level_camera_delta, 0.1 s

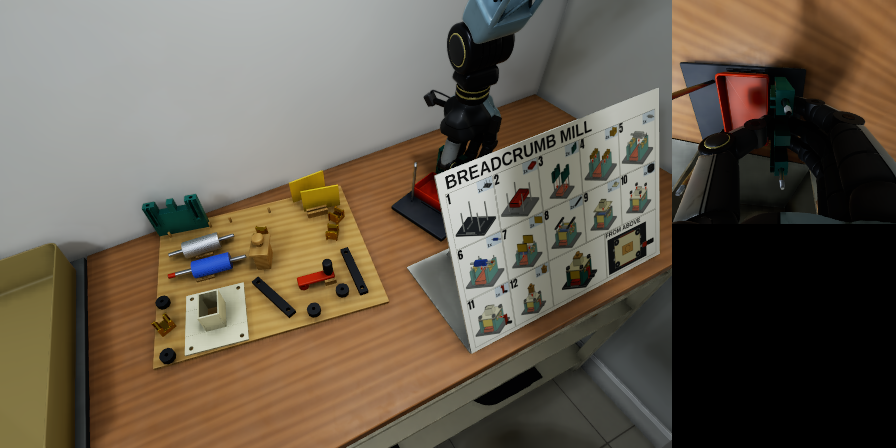R 236 571 673, 7 100 6, 74 -9 67, 11, tips 0 -22 175, 30 13 178, 0 13 177, -30 13 177. Base. Camera 653, -6 74 67, 100 8 0

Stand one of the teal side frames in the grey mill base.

R500500499500500500502t500499500i500501500m500501500r500501500
